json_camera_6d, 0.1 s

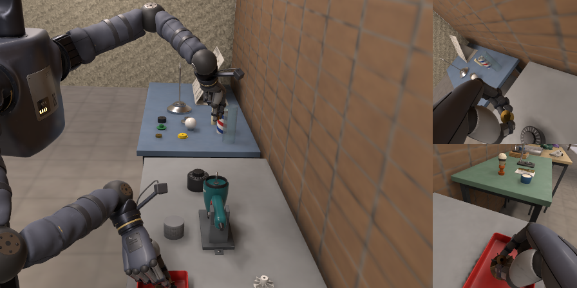R -113 308 970, 45 79 42, 14 40 -91, 4, tips 15 33 124, 15 61 125, 6 45 63, -10 43 56, -22 42 51. L 1 -91 1395, -6 92 39, -31 35 -88, 13, tips 15 -33 124, 23 -59 125, 7 -61 125, -10 -43 56, -22 -42 51. Camera 735, 5 -92 -39
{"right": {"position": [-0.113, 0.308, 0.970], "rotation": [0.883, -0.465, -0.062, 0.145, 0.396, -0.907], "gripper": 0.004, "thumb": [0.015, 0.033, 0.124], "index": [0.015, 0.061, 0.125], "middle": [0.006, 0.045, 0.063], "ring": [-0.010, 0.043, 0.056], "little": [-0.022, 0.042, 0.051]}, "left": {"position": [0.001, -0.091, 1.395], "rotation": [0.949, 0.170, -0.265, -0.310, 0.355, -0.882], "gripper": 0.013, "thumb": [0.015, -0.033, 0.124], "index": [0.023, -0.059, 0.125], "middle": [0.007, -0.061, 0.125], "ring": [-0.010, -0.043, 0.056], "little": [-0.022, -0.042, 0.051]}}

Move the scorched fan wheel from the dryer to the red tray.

{"right": {"position": [-0.115, 0.332, 0.981], "rotation": [0.882, -0.466, -0.063, 0.145, 0.396, -0.907], "gripper": 0.000, "thumb": [0.017, 0.046, 0.120], "index": [0.018, 0.047, 0.121], "middle": [0.006, 0.044, 0.063], "ring": [-0.010, 0.043, 0.056], "little": [-0.021, 0.042, 0.051]}, "left": {"position": [0.001, -0.091, 1.395], "rotation": [0.949, 0.170, -0.265, -0.310, 0.353, -0.883], "gripper": 0.000, "thumb": [0.017, -0.055, 0.116], "index": [0.022, -0.050, 0.121], "middle": [0.006, -0.050, 0.119], "ring": [-0.011, -0.044, 0.055], "little": [-0.022, -0.042, 0.051]}}
